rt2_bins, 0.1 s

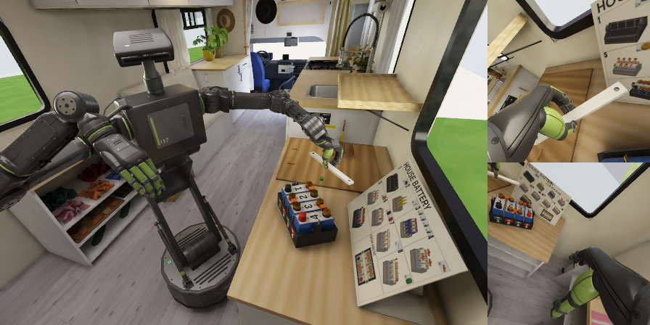R 380 -210 382, 0 -1 -100, 92 39 0, 96, tips 15 -12 123, 21 106 124, 4 106 125, -13 107 122, -28 104 102. L 528 458 178, -1 0 -100, -29 -96 1, 19, tips 15 -30 124, 24 -63 125, 6 -64 125, -10 -42 56, -22 -42 51. Base. Camera 899 -279 726, -66 51 -56, 64 76 -7

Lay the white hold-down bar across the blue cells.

0 129 129 128 127 128 128 0 128 128 128 128 128 128 128 128 128 128 128 128 128 128 128 129 129 127 128 128 128 245 128 128 128 128 128 128 128 128 128 128 128 128 128 128 128 124 125 124
